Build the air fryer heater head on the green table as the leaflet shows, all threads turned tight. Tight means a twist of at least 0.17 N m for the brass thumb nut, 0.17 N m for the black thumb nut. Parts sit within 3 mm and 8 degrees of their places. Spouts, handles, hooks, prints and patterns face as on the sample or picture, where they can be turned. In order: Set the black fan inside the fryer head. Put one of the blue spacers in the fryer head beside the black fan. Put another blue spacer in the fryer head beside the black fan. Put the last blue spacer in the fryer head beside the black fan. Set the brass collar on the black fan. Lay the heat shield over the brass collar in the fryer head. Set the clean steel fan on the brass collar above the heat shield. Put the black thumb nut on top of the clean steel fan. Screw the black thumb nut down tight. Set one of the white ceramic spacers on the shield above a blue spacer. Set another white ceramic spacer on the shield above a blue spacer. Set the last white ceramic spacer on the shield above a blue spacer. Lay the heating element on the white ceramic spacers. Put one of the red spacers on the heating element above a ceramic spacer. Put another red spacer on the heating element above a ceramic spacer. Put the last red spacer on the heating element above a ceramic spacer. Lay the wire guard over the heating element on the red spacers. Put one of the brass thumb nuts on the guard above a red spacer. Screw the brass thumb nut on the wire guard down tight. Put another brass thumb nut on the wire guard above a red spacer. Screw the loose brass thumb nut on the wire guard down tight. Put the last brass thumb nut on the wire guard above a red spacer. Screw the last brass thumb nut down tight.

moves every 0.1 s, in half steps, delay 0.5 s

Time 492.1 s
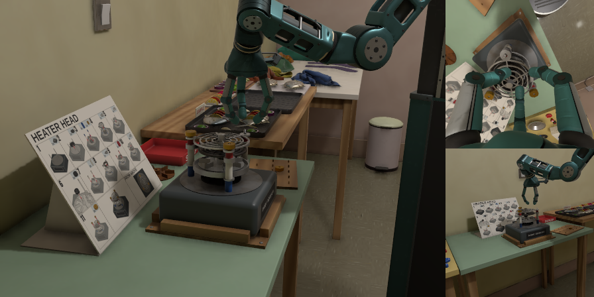C518 R515573533500600499517499401037t500474652i523514653m477513653e578534528

R537558584502486502500
R535558584500486502500
R537558584500486500500
R537558586500486500500
R537558586502486502500
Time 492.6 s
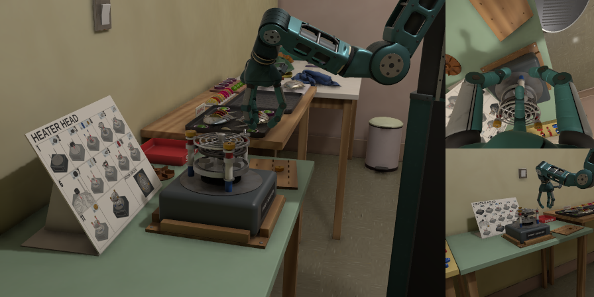C518 R525584557501600499534499406037t500474652i523514653m477513653e593544539

R537558584502486502500
R536558582502484500500
R531556576500486500500
R528552565500486502500
R517544544502488502500
